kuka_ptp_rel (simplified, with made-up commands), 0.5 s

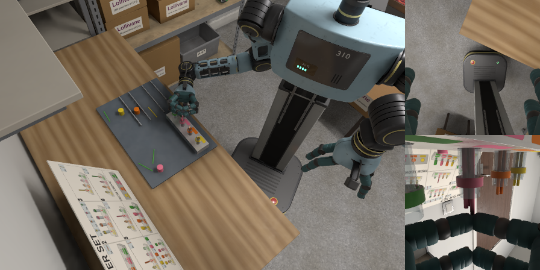R joints -29 -10 55 106 -70 82 -9, 305 -369 108, 91 42 0, -42 91 0, 0, tips 19 -6 108, 19 6 109, -19 6 109, -19 -7 109. L joints 102 37 -76 101 -76 109 -22, 434 127 370, 0 0 -100, 0 -100 0, 112, tips 19 66 131, 19 -66 131, -19 -66 131, -19 66 131. Torso joints 783. Base. Camera 830 -38 965, -48 -22 -85, -48 88 4

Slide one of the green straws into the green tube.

R: GRIP(14.8)
R: SET_thumb({thumb_x 0.0, thumb_y -7.6, thumb_z -0.1})
R: SET_index({index_x 0.0, index_y 7.1, index_z -0.2})
R: SET_middle({middle_x 0.0, middle_y 7.1, middle_z 0.5})
R: SET_ring({ring_x 0.0, ring_y -7.1, ring_z 0.5})
